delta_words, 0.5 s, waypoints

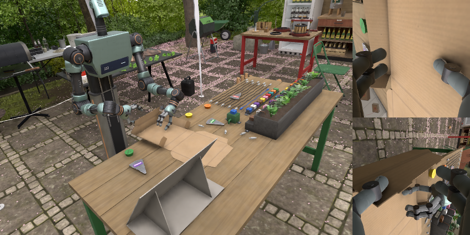R -303 704 1343, 51 59 62, 38 -81 45, 65, tips 0 -41 145, 12 41 146, -12 41 146. L -147 787 1327, -46 66 -59, 41 75 52, 63, tips 0 39 145, 12 -41 147, -12 -41 146. Base. Camera 832, -4 48 88, 100 8 0

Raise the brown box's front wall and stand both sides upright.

R left 74 down 21 away 21 tipaway 0 open 1t500499500i500500500m500501500 L left 5 up 3 near 4 cw 1 open 24t500524499i500500500m500500500 B500500500
